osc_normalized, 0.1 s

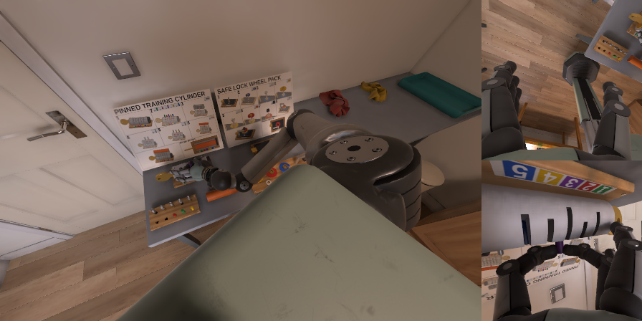R 560 -131 80, 89 17 -41, -18 98 2, 6, tips 0 -15 129, 23 77 145, 0 9 130, -23 78 145. L 454 321 430, 0 0 -100, 0 -100 0, 126, tips 0 76 145, 23 -74 147, 0 -74 147, -23 -74 147. Base. Head -41 56. Camera 108 -47 691, 42 -37 -83, -66 -75 0

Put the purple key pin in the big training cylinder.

[-0.001, 0.000, 0.005, 0.000, 0.000, 0.000, 0.95, 0.000, -0.019, 0.006, 0.000, 0.000, 0.000, 0.000, 0.019, 0.013, 0.000, 0.000, 0.000, 0.000, 0.000, 0.000, 0.000, 0.000, 0.000, -1.00, 0.000, 0.000, 0.000, 0.000, 0.000, 0.000, 0.000, 0.000, 0.000, 0.000, 0.000, 0.000, 0.000, 0.000, 0.000, 0.000, 0.000]
